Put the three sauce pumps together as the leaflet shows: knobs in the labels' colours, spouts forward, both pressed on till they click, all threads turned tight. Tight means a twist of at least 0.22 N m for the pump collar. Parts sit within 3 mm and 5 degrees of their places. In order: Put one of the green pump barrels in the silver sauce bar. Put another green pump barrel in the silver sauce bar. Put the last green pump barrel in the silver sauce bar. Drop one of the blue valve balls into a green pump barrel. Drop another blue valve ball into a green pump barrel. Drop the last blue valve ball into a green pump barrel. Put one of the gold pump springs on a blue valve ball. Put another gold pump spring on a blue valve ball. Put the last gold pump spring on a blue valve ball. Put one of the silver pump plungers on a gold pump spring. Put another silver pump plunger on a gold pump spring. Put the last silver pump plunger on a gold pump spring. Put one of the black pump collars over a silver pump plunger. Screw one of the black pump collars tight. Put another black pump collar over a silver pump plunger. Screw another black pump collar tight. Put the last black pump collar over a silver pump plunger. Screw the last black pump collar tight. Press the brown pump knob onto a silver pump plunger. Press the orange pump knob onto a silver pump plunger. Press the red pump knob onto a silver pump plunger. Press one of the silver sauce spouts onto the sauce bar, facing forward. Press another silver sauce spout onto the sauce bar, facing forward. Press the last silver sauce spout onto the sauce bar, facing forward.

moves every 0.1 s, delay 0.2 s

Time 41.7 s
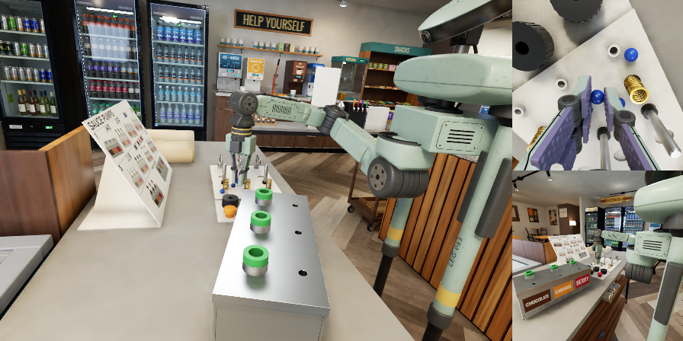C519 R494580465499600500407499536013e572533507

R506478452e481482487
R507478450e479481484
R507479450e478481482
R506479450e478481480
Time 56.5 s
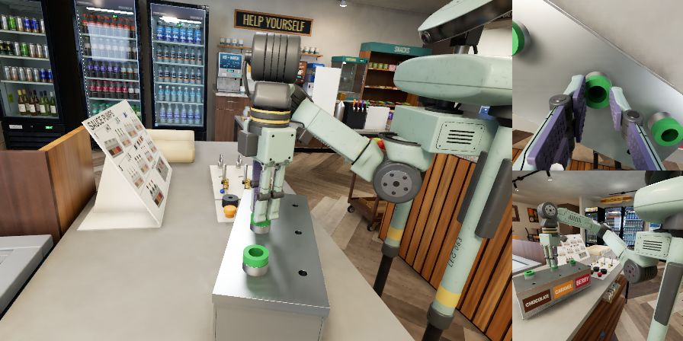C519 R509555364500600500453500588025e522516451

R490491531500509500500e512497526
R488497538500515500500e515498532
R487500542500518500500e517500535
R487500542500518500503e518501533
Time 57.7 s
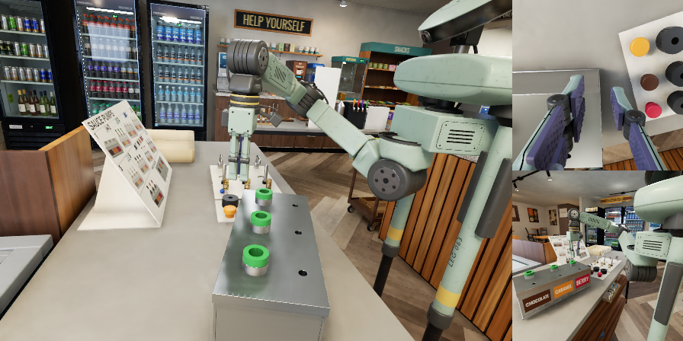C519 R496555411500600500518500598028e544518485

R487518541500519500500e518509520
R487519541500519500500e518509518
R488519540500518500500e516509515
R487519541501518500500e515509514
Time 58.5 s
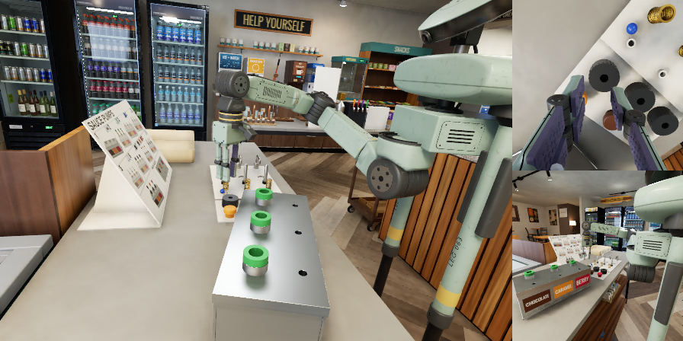C519 R486571446500600500566500575028e558526499

R490516533501512501500e508508507
R493511525500507500500e505506505
R496505513
hold
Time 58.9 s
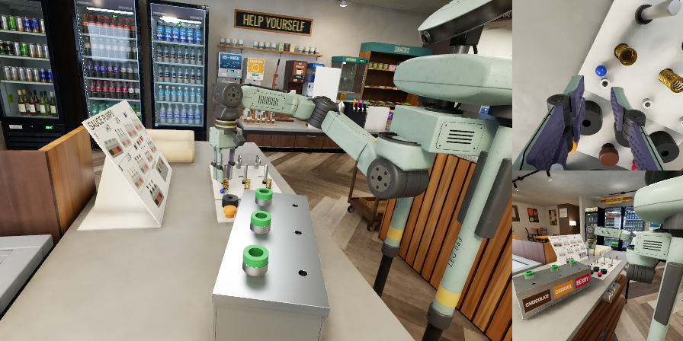C519 R482578460500600500578500562028e562529502

hold
hold
R500500500
R500502500
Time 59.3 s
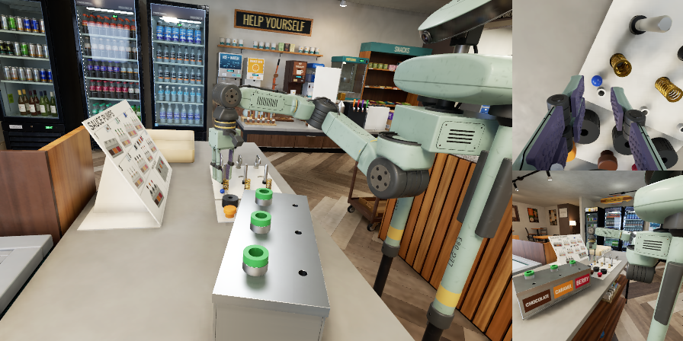C519 R482578461500600500579500562028e562530502

R500509499
R499517499
R499523499
R500524499
R501519499
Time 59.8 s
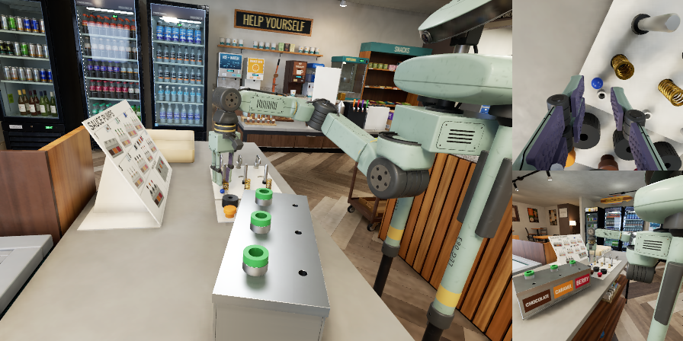C519 R481583461500600500579500562028e561533503

R500510500
R500504500
hold
hold
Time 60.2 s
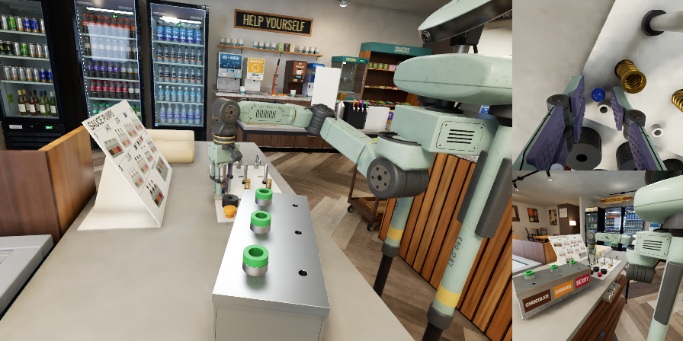C519 R481590461500600500579500562028e561536503

R500500500500500500481
hold
hold
hold
hold
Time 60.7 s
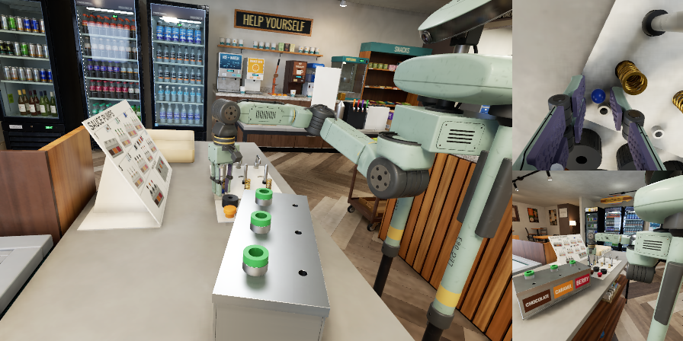C519 R481590461500600500579500562020e561536503

hold
hold
R500500500500500500494
R500497500
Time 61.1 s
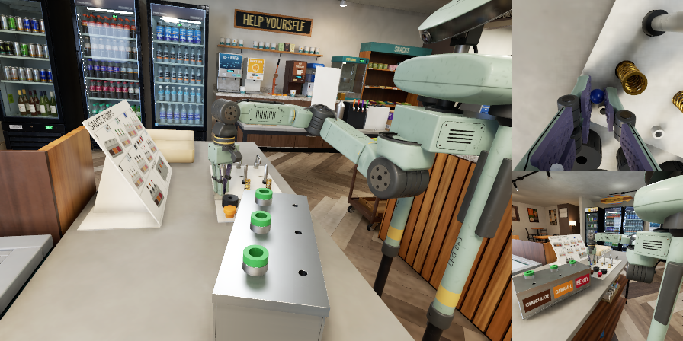C519 R481590461500600500579500562013e561536503

R500491500e501492498
R500486500
R500484500
R500487501
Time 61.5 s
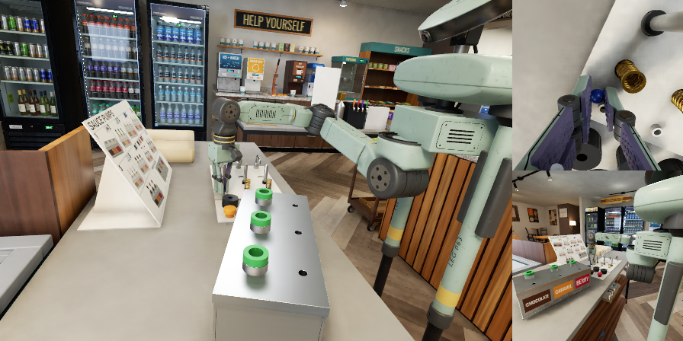C519 R481587461500600500579500562013e561533503

hold
R500499500
hold
hold
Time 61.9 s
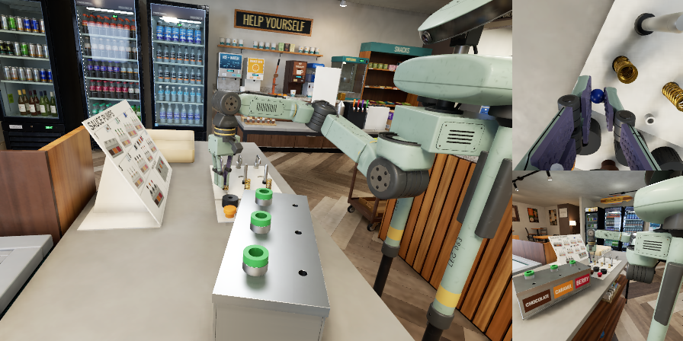C519 R481583461500600500579500562013e562532502

R503489495
R506478487
R512472473501498500500e498482493
R518475461500497500500e496481491
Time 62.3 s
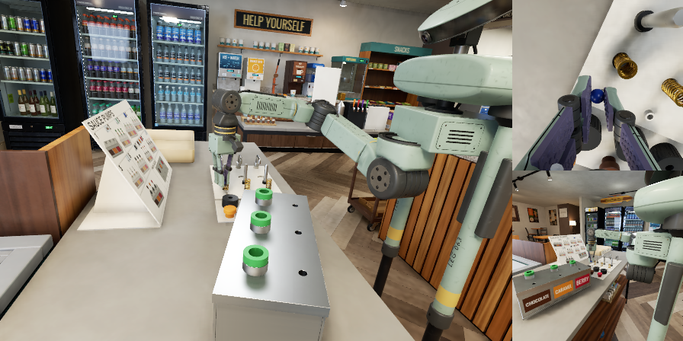C519 R483579459500600500579500562013e561530502

R521476454500496500500e495482490
R522476452500495500500e492483488
R522476453500495499500e490482486
R523476451499495499500e489481484
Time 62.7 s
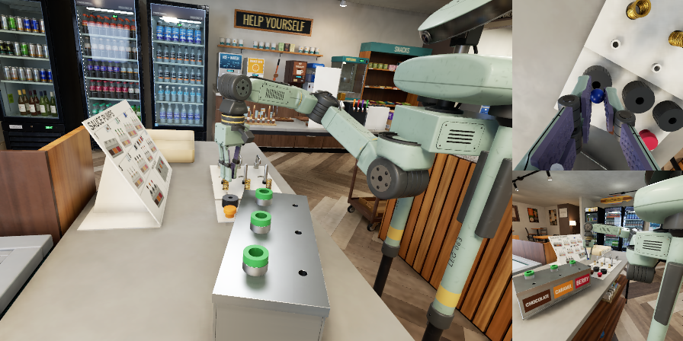C519 R490569441499600501575500566013e559522498

R522477452499496499500e486485483
R522477452499496500500e478496483
R522477451500495500500e475496480
R522480452500495499500e479489476
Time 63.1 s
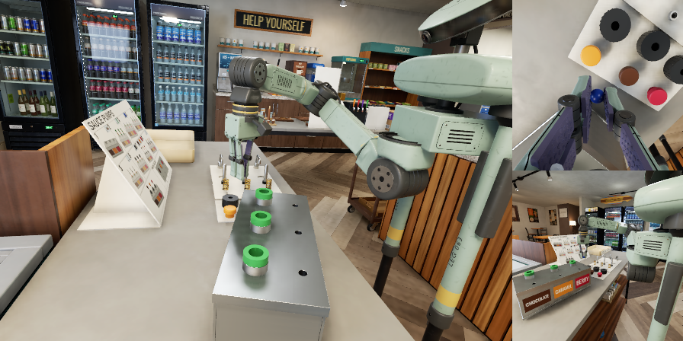C519 R499558420499600500570500571013e553516491

R523484451500495499500e476492473
R523489451499496500500e473499473
R518495460499497500500
R513499472
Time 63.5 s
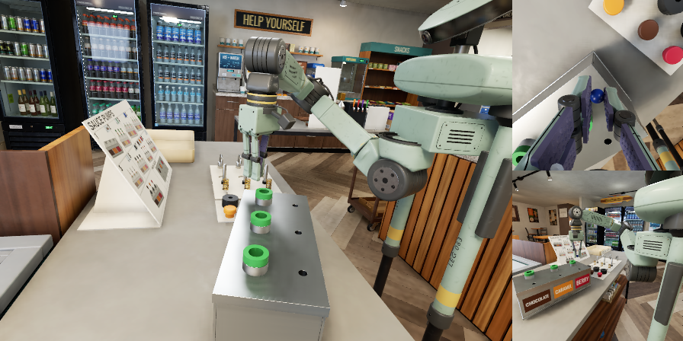C519 R509551399499600501565500576013e542513480

R507500484
R502500495
hold
R500500501500499500500
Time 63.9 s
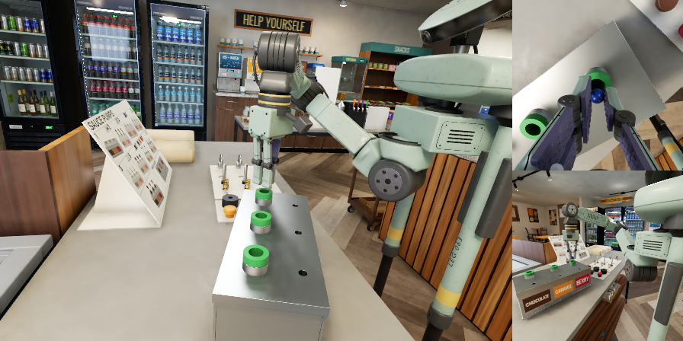C519 R512551391500600500564500576013e539512475

R500500500500499500500
hold
hold
R500504500
R499508500
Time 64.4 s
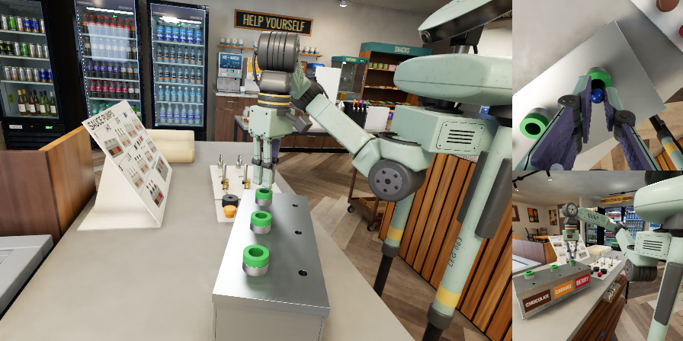C519 R512551391500600500564500577013e539512475

R499509500
R500508500
hold
R500501500
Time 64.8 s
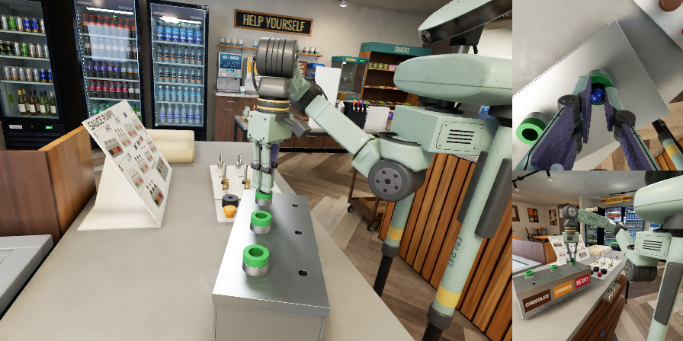C519 R512554391500600500564500577013e538514476

hold
hold
R500500500500500500512
hold
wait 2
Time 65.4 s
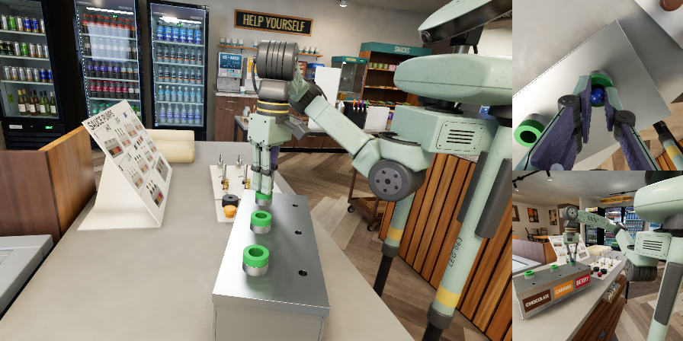C519 R512555391500600500564500577016e538514476

hold
hold
hold
hold
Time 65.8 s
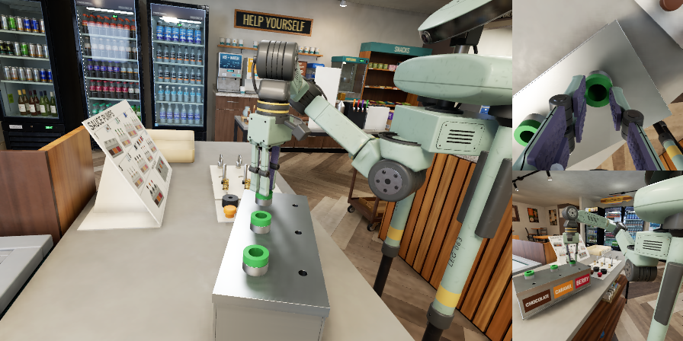C519 R512555391500600500564500577025e538514476

R501495510
R501490522500500500509
R502492537
R503498546
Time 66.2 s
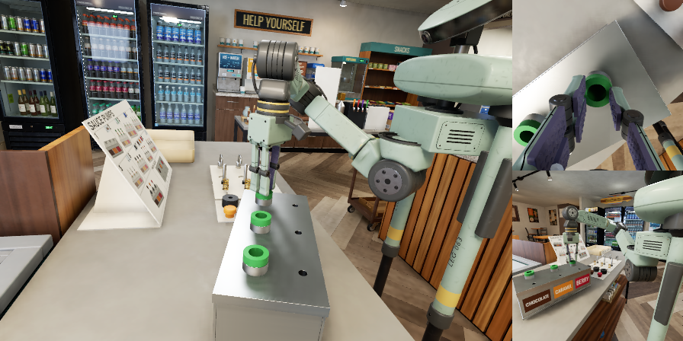C519 R512553394500600500564500577025e540514479

R504504552e530517537
R504508553
R504511552e538514533
R504513552e544509529
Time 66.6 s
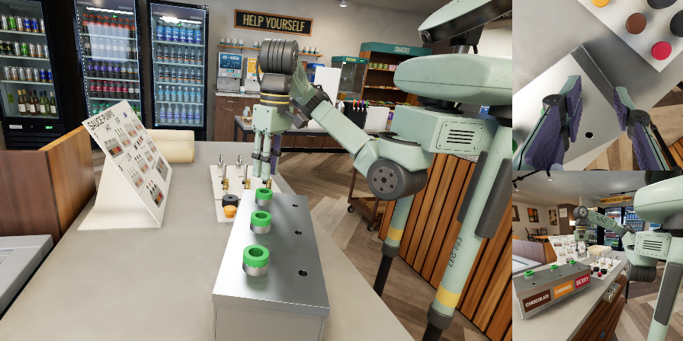C519 R514553414499600500564501577034e552522493

R504513552e548504525
R504514553e548506522
R503513551e547503517
R504513551e547503514
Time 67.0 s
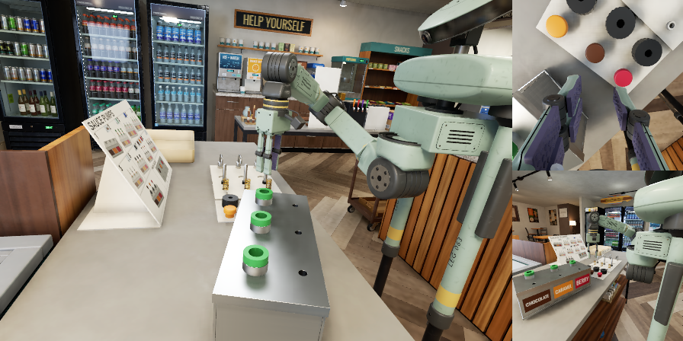C519 R516558436500600500564501577034e572525504

R504513553e542508512
R504513553e542504508
R503513552e537504505
R503512549e534502503
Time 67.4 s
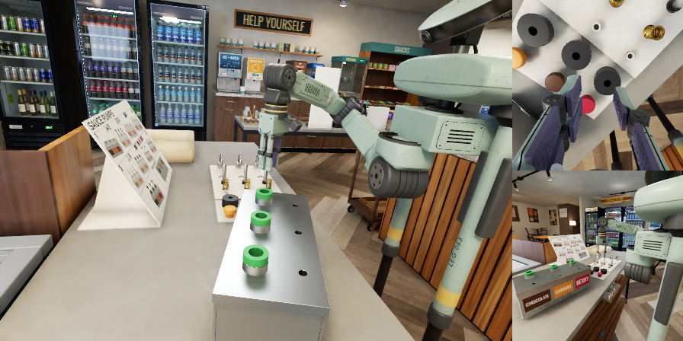C519 R518564458500600499564501577034e591528509

R503510538e526496499
R502507528e518494498
R501503514e508499500
R500501505
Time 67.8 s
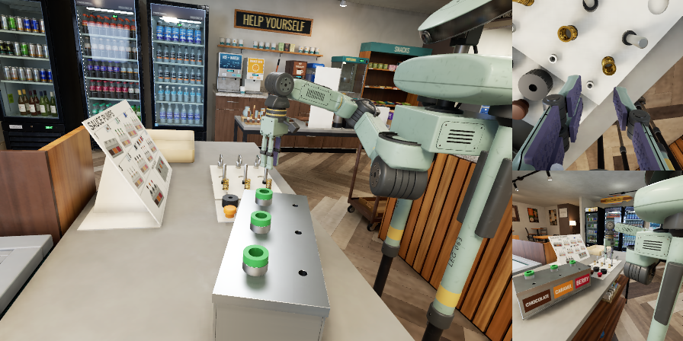C519 R520569476500600499564500577034e602527509

hold
hold
R500512499
R499525499
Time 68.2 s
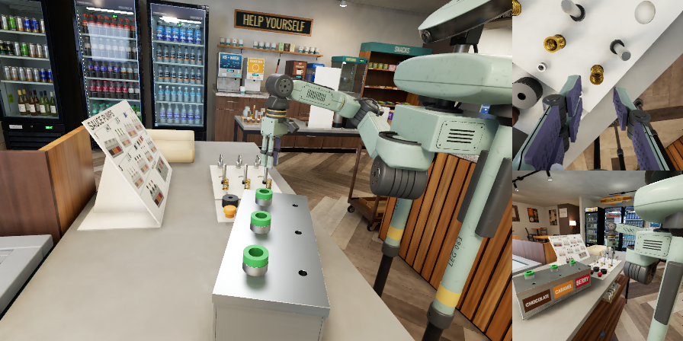C519 R520569479500600500564500577034e603528509

R499534499
R499534499e502514504
R500525500
R500513500
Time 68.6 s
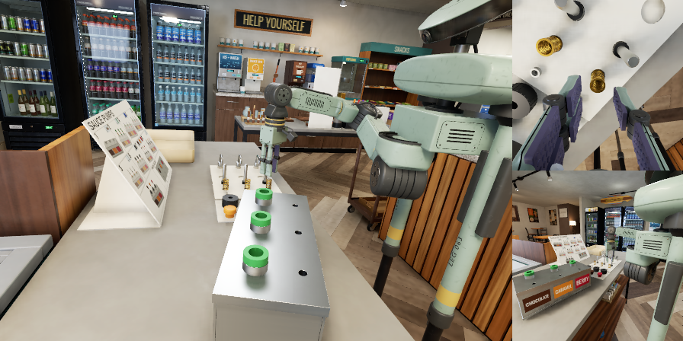C519 R520580478500600500564500577034e603534511

hold
hold
hold
R500500500500500500479
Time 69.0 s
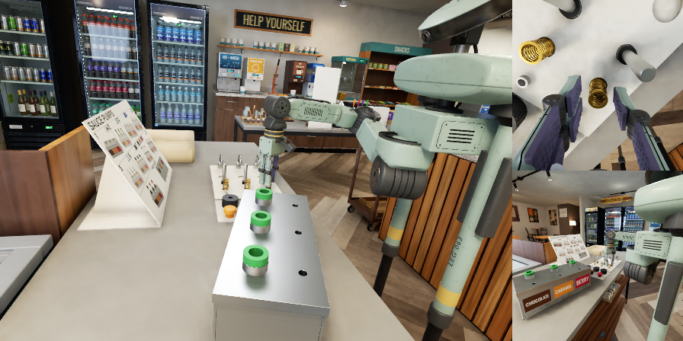C519 R520585478500600500564500577034e603535511

hold
hold
hold
hold
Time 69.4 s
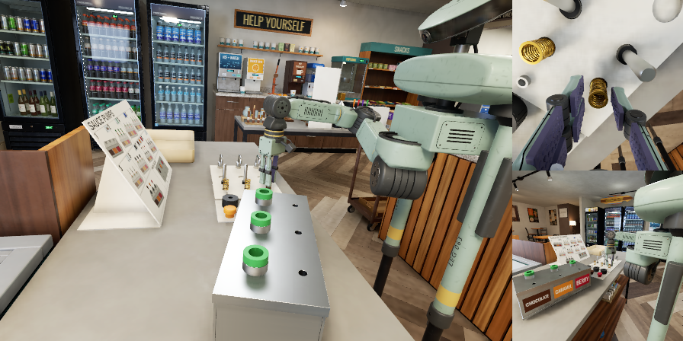C519 R520585478500600500564500577022e603535511

hold
R500500500500500500492
R500500500500500500492
R500496500
